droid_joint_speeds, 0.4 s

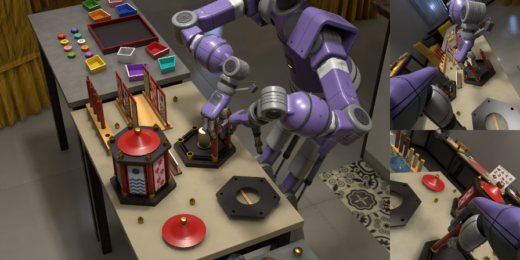R joints 105 4 -97 110 40 -85 89, 409 148 99, 3 0 -100, 94 35 2, 7, tips 15 35 124, 24 59 126, 7 55 125, -10 43 55. L joints 50 67 2 100 103 -99 -49, 415 364 223, 1 0 -100, -36 93 0, 96, tips 15 12 123, 21 -106 124, 4 -106 125, -13 -107 122. Torso joints 446. Base. Camera 1036 1502 1270, -30 -73 -61, -92 39 -2

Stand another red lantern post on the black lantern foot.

[-0.02, 0.00, -0.01, -0.01, -0.02, 0.01, 0.00, 1.00, 0.000, 0.000, 0.000, 0.000, 0.000, 0.000, 0.000, 0.000, 0.000, 0.000, 0.000, 0.000, 0.00, 0.00, 0.00, 0.00, 0.00, 0.00, 0.00, 0.00, 0.000, 0.000, 0.000, 0.000, 0.000, 0.000, 0.000, 0.000, 0.000, 0.000, 0.000, 0.000, 0.000, 0.000, 0.000, 0.000]
